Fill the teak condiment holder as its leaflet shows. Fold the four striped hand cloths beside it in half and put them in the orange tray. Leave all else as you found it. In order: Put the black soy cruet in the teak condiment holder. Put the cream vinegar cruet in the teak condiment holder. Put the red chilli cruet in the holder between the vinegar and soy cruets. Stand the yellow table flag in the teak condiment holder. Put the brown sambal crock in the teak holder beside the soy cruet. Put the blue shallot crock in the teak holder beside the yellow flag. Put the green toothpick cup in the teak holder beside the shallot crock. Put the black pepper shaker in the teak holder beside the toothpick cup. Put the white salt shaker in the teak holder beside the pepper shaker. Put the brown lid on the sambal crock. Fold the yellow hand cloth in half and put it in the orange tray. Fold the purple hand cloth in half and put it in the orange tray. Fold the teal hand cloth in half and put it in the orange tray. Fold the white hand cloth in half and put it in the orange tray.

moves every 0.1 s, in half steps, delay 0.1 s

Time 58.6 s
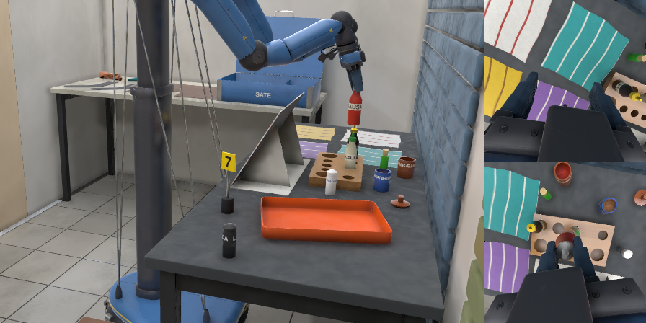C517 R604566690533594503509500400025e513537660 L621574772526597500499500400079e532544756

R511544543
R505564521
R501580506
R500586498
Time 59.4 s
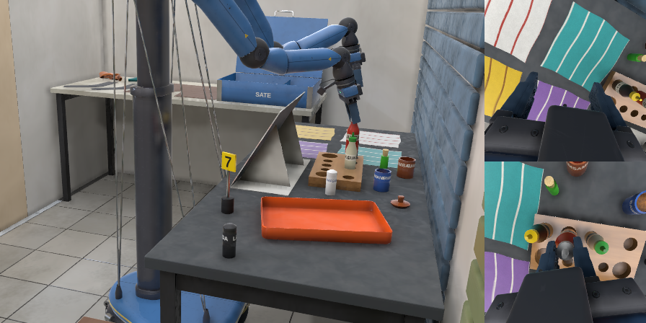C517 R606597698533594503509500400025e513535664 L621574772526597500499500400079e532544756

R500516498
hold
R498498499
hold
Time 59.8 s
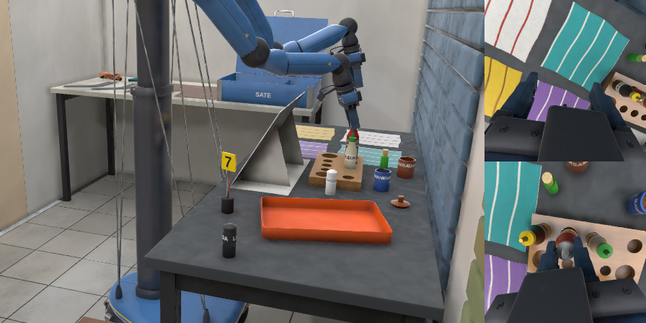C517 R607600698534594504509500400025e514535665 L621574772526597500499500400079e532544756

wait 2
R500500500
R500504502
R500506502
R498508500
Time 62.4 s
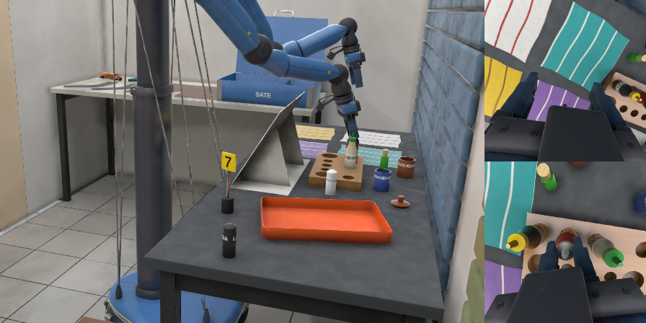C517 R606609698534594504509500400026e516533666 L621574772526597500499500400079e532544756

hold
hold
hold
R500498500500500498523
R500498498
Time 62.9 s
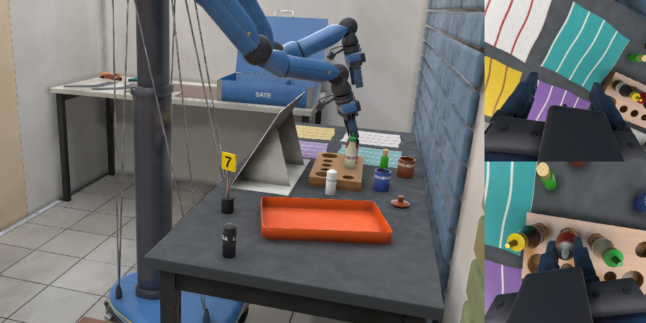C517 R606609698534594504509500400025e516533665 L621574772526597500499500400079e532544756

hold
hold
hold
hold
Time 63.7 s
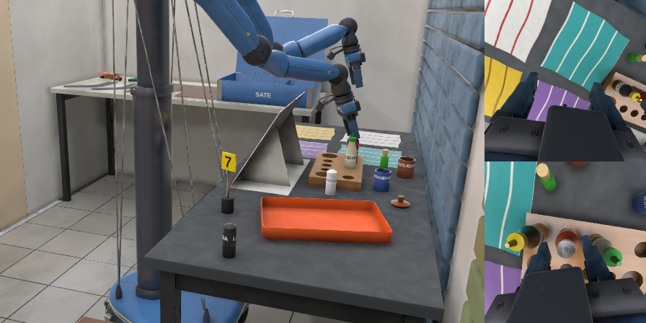C517 R606609698534594503509500400048e515534665 L621574772526597500499500400079e532544756

hold
R500500502
hold
hold
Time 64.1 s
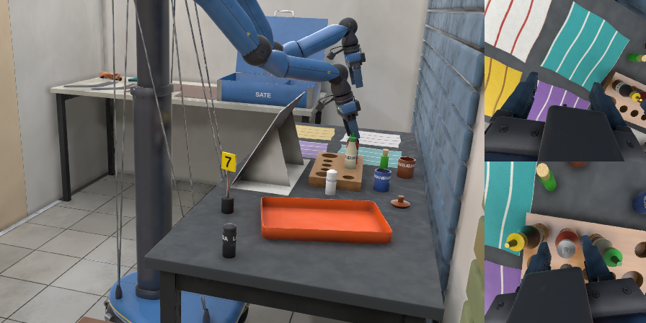C517 R607609698534594503509500400048e516534665 L621574772526597500499500400079e532544756

R498496499
R494478500
R491456498
R487436489
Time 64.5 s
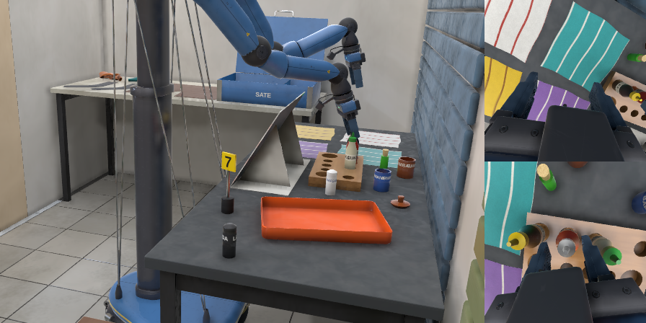C517 R606607698534594503509500400048e514535665 L621574772526597500499500400079e532544756

R479428476499502502500
R476438455500508506500
R474454432500514508500
R471464419500516508500
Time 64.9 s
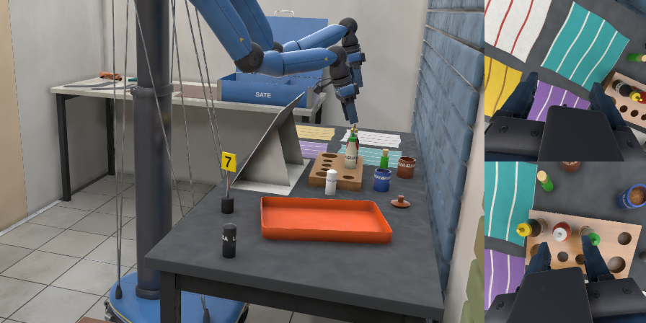C517 R602593693533594502507500400048e509540661 L621574772526597500499500400079e532544756

R469468413500516508500
R467474411500516508500
R463478412498516509500
R457486414500516506500
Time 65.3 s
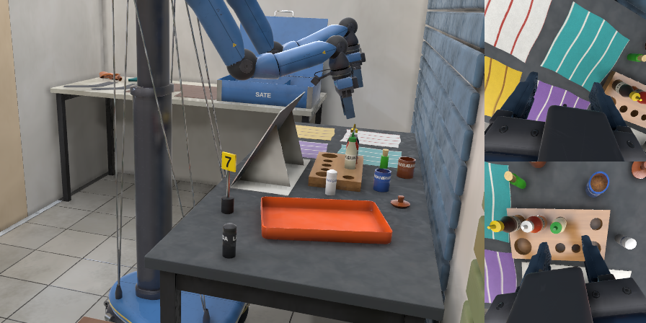C517 R595586675527596499495501400048e504544654 L621574772526597500499500400079e532544756

R453494415500516506500
R451498415500516506500
R451500415501516504500
R451502415501516504500
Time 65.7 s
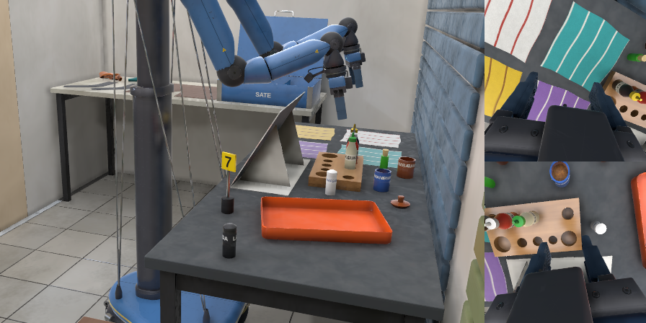C517 R585583656523597497483500401048e496549647 L621574772526597500499500400079e532544756

R452500417501516504500
R450500418499516504500
R450500418500516506500
R452500417501514506500
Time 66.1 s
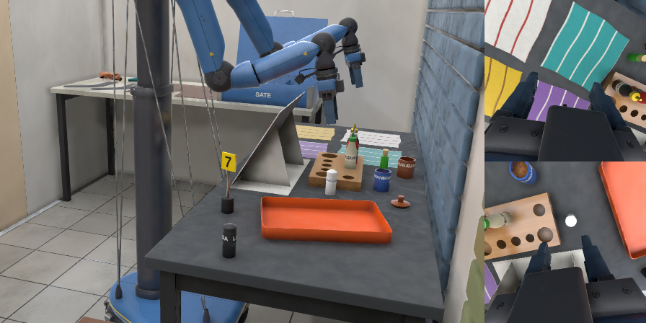C517 R574584637520598495471501404048e487552641 L621574772526597500499500400079e532544756

R451500415501514504500
R452500417499516504500
R448500418499516504500
R445500423501516504500
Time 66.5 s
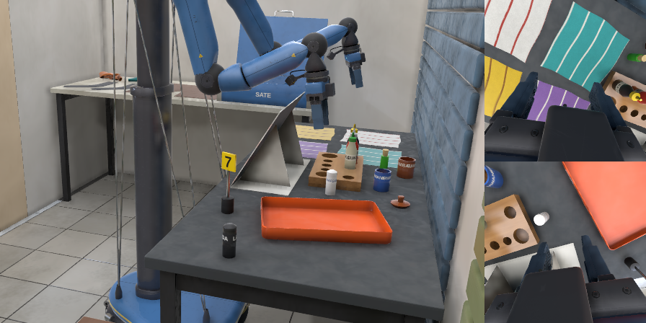C517 R564584618515599494460501408048e481554637 L621574772526597500499500400079e532544756

R441502431501516506497
R432506443501512506500
R421510458501508506500
R414512471501508506500
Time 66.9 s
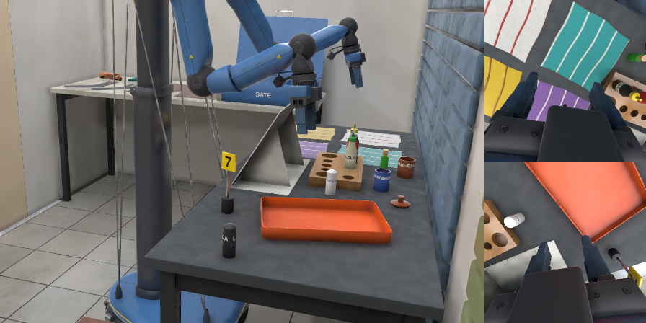C517 R550584603511599494450501413045e475555635 L621574772526597500499500400079e532544756

R409512476501508506500
R406514479504508507500
R406514479504508507497
R408514478504508507500
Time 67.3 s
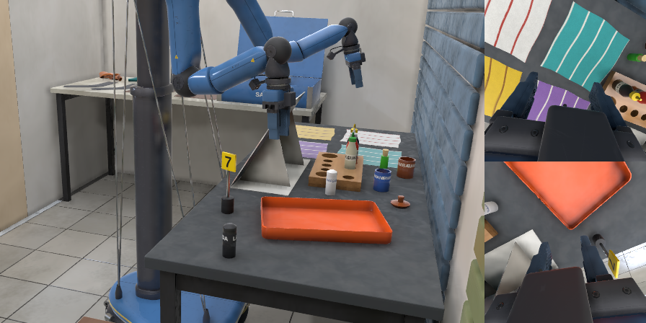C517 R530587597507600496445501416045e463556640 L621574772526597500499500400079e532544756

R408514478502508508500
R408514478501508506500
R412514479503506505500
R432510485503504505500
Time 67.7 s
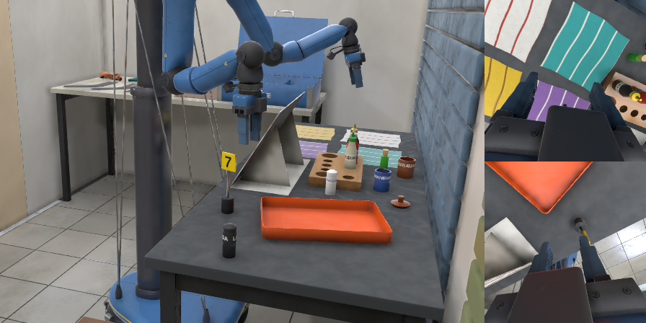C517 R509590592503600498440500420042e454556647 L621574772526597500499500400079e532544756

R458506490501504504497
R480502495
hold
hold
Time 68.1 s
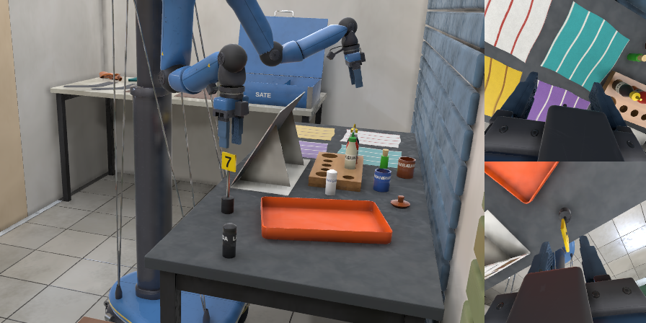C517 R499592590500600500438500421042e453555652 L621574772526597500499500400079e532544756

hold
R500500500
hold
hold
R500510502500500502500
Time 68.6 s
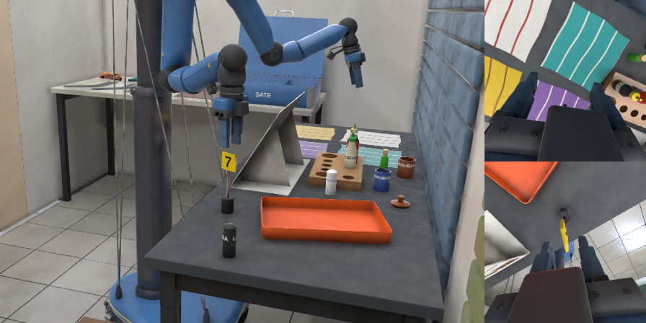C517 R499592590500600500438500421039e453555651 L621574772526597500499500400079e532544756

R501522504501500504494
R499534504503500503500
R499542504503500503500
R499544504503498503500
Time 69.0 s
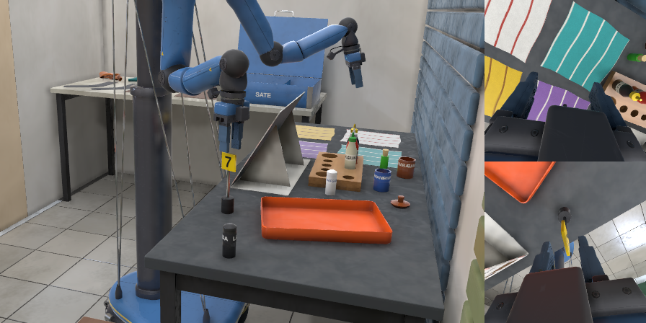C517 R499596591498600501438500422039e453555652 L621574772526597500499500400079e532544756

R499542502503498503497
R498530500
R500518500
R500508500
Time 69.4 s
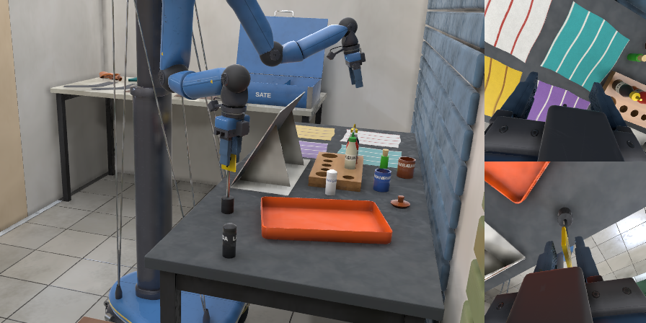C517 R499605591496600503439500421031e452555652 L621574772526597500499500400079e532544756

hold
hold
R500500500500500500494
hold
hold
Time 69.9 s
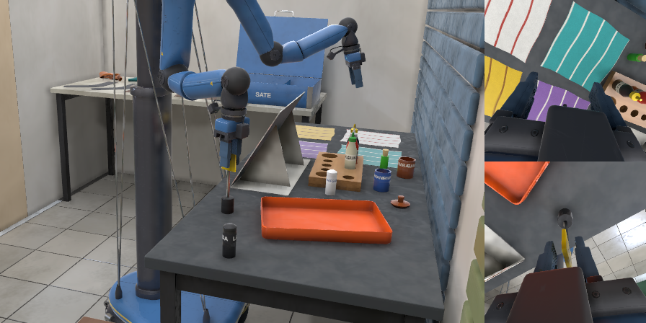C517 R499607591496600503439500421031e452555652 L621574772526597500499500400079e532544756

hold
R500498500500500500494
hold
R498500500500500500494
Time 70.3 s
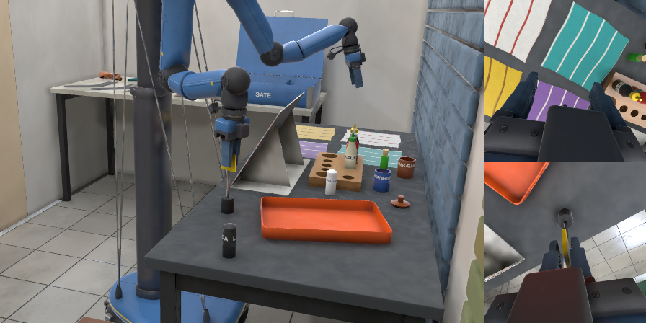C517 R499606591496600503439500421018e452555652 L621574772526597500499500400079e532544756

hold
R500500500500500500496
hold
R500500500500500500497
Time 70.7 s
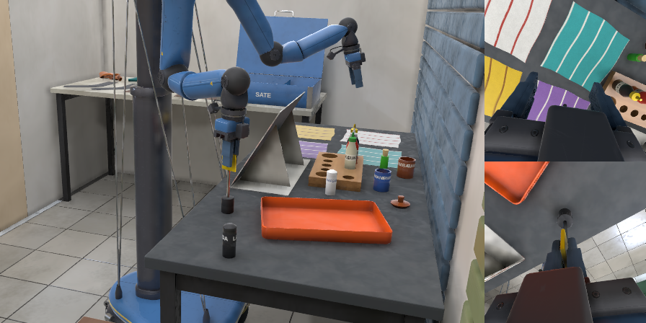C517 R499606591495600503439500421010e452555652 L621574772526597500499500400079e532544756

hold
R500500500500500500497
R500500500500500500497
R500500500500500500497
R500500500500500500497
R500500500500500500497
R502490500500500500497
R507470496
R523458492497504497500
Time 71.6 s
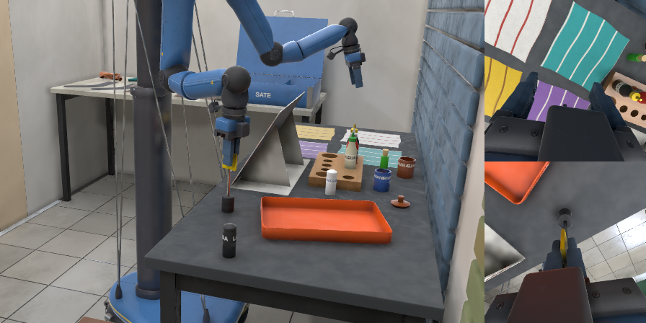C517 R499605591495600503439500421010e452555652 L621574772526597500499500400079e532544756

R549458489494508493500
R569462486494510491500
R577466486491512490500
R580470492491512490500
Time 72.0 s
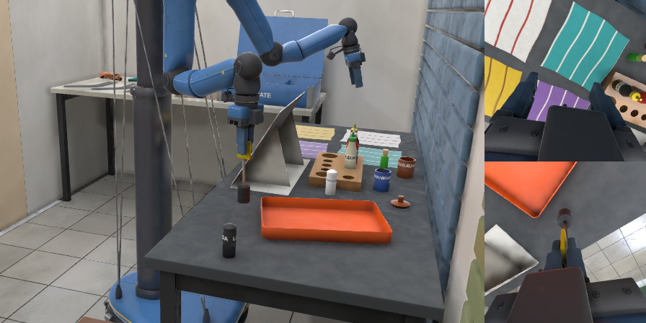C517 R511596588500600499434499425010e456556646 L621574772526597500499500400079e532544756

R582474497493514489500
R582478504498516492500
R580480512502518493500
R579482519505520495500
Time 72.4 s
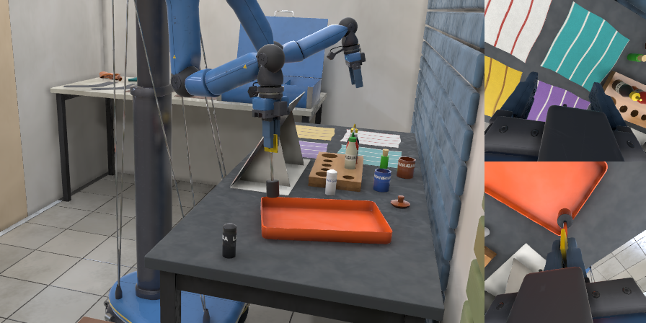C517 R529591588506600495426501433010e464556639 L621574772526597500499500400079e532544756

R580484523505522495500
R582484522505522495500
R582484520505520495500
R579486525505520495500
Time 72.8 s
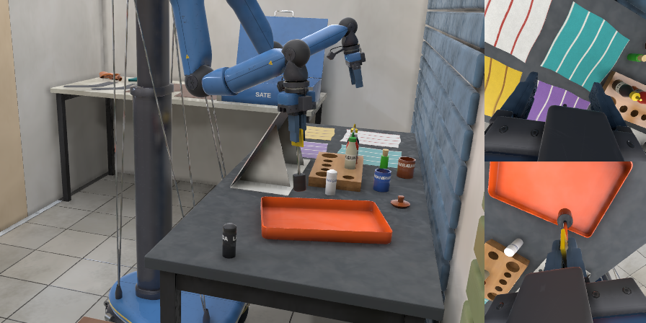C517 R547587593509600497416506447010e475555633 L621574772526597500499500400079e532544756

R576486530505520495500
R572486537505522497500
R564488548504526501500
R560490555505528503500
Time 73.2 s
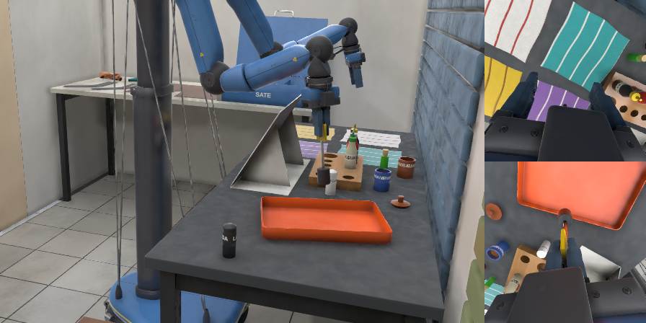C517 R564585601511599499408509462010e486552630 L621574772526597500499500400079e532544756

R559492559507528502500
R557492562507528504500
R555492562507528504500
R555492562505528503500
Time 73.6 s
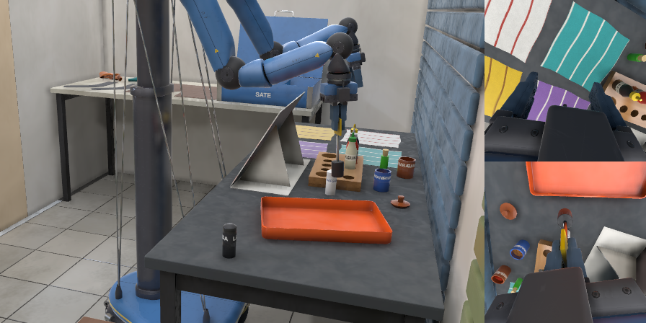C517 R577583614507600501402507483010e497548632 L621574772526597500499500400079e532544756

R553492563505528503500
R548494566505526503500
R539500571505522503500
R530504575503520503500
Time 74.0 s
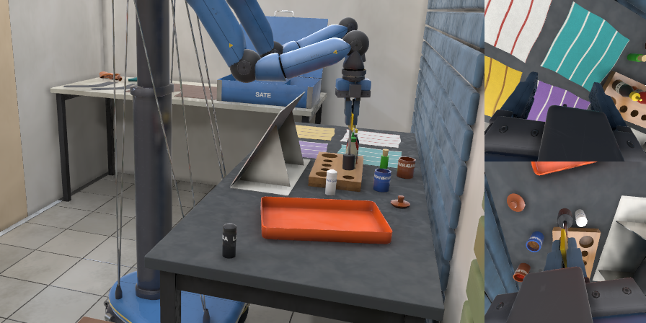C517 R589582629504600504400504504010e508543635 L621574772526597500499500400079e532544756

R524506576503518503500
R520508579503516503500
R517510580503516503500
R514520569500512502500
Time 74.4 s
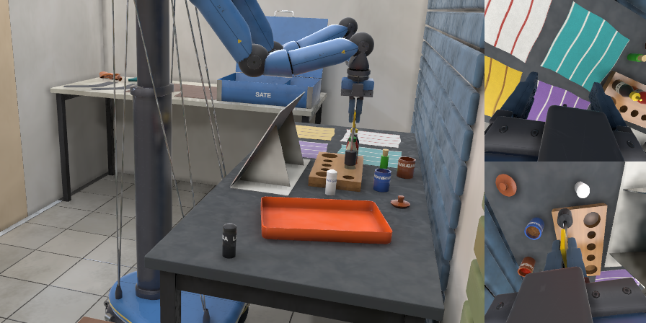C517 R594584646502600505402501518010e513539641 L621574772526597500499500400079e532544756

R510540547500508502500
R506546525
R502538508502502500500
R500524500
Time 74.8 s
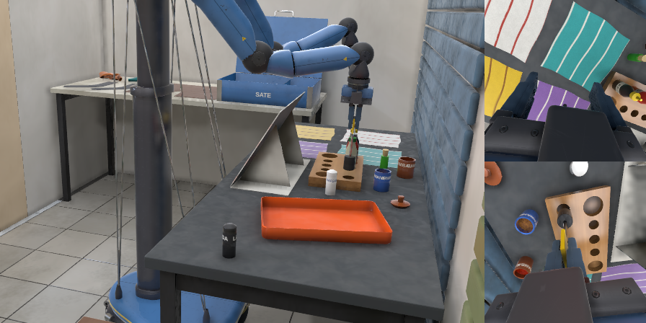C517 R596592656501600505403499523010e516537646 L621574772526597500499500400079e532544756

hold
hold
hold
hold
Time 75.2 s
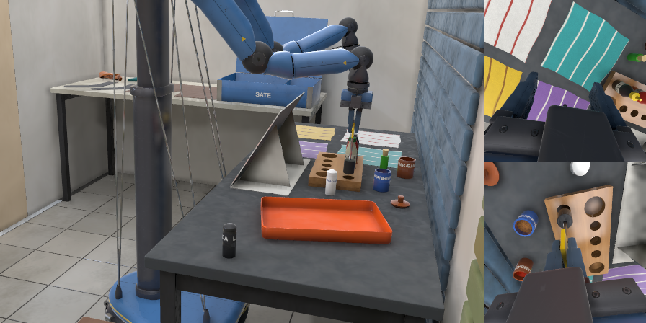C517 R596595655501600506403500524010e516537646 L621574772526597500499500400079e532544756

R500502500
R501506498
R501508498498498500500
R500508498
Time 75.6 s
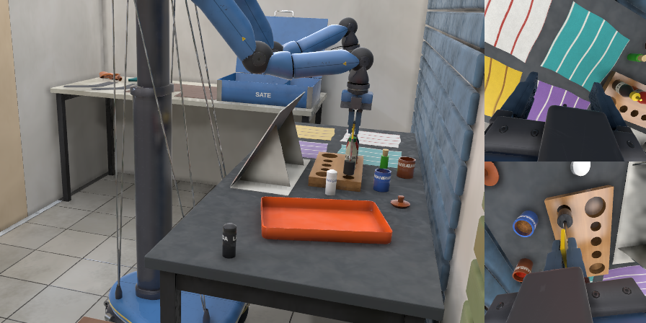C517 R596596655501600506403499523010e516537646 L621574772526597500499500400079e532544756

R500508500500500498500
R500508500
R498506500
R498506500
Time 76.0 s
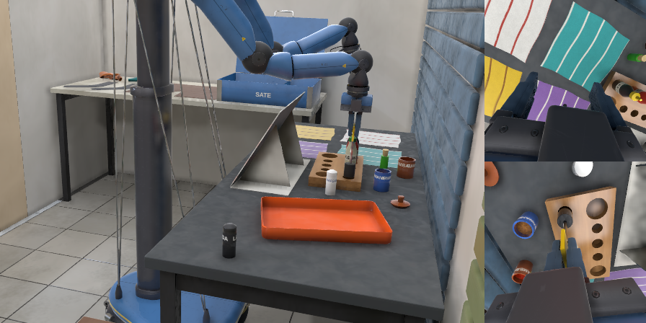C517 R596598655501600505403500523010e516537646 L621574772526597500499500400079e532544756

R500508500
R500506500
R500506500
R500508500
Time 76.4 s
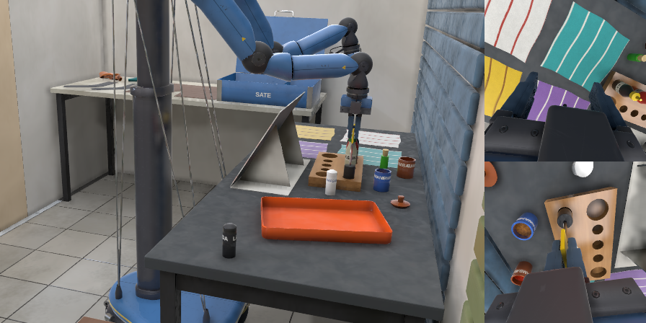C517 R596599655501600505403500523010e516537646 L621574772526597500499500400079e532544756

R500508500
R500506500
R500506500
R498506500
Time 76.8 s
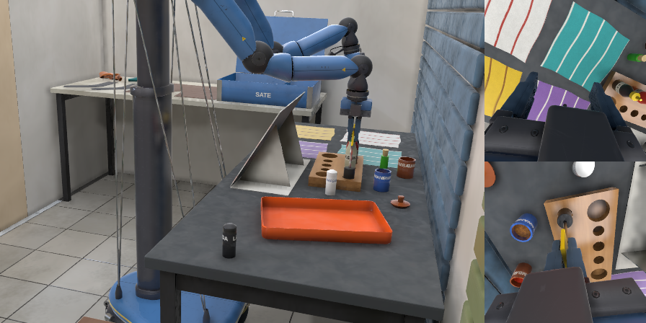C517 R596601655501600505403500523010e516537646 L621574772526597500499500400079e532544756

R498508500
R498508500
R500506500
R500506500
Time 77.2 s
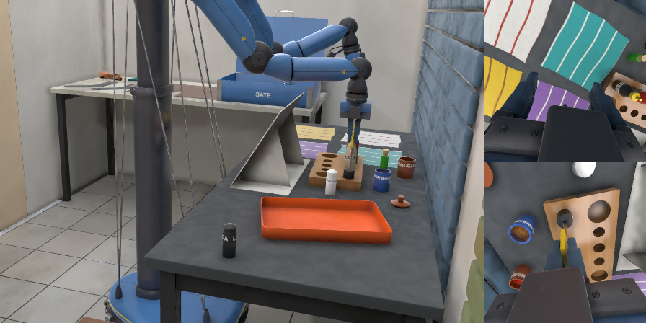C517 R596603655501600505403500523010e516537646 L621574772526597500499500400079e532544756

R500506500
R500508500
R498510500
R498500501
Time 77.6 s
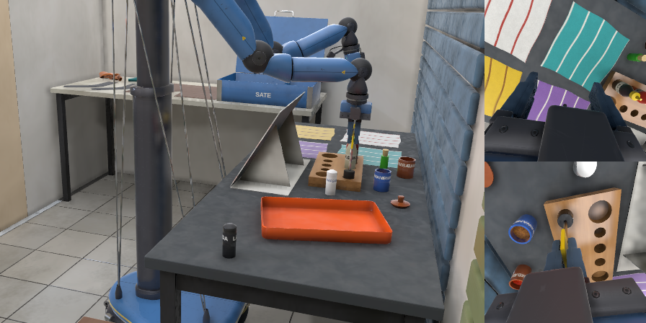C517 R596604655502600505403501523010e516537646 L621573772526597500499500400079e532544756

hold
hold
hold
hold
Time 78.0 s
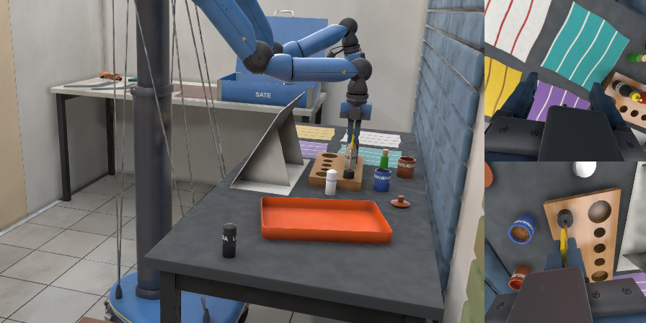C517 R596604655501600505403500523010e516537646 L621574772526597500499500400079e532544756

hold
R500500500500500500526
R500500500
hold
hold
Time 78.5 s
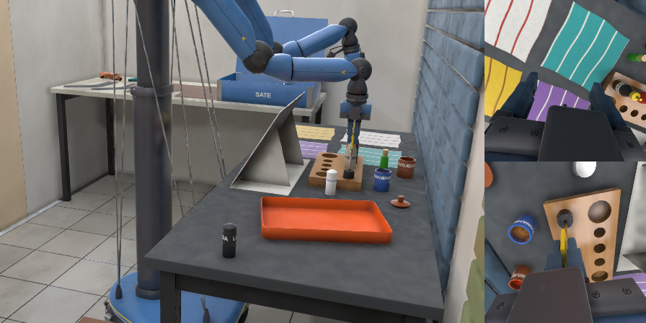C517 R596604655501600505403500523010e516537646 L621574772526597500499500400079e532544756

hold
hold
hold
hold
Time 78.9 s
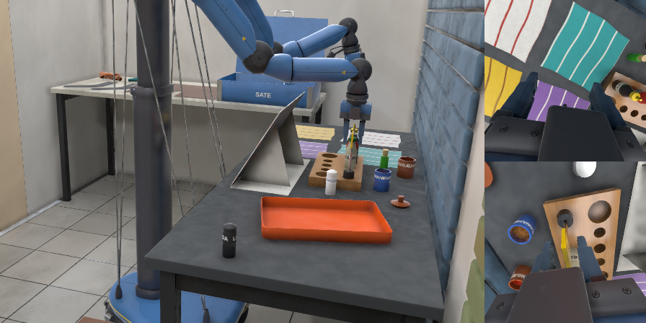C517 R596604655501600505403500523036e516537646 L621574772526597500499500400079e532544756

hold
hold
hold
hold
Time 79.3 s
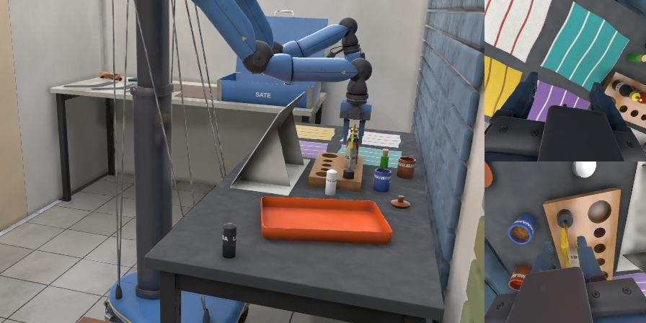C517 R596604655501600505403500523036e516537646 L621574772526597500499500400079e532544756

hold
hold
hold
hold
R500476500 L500502500
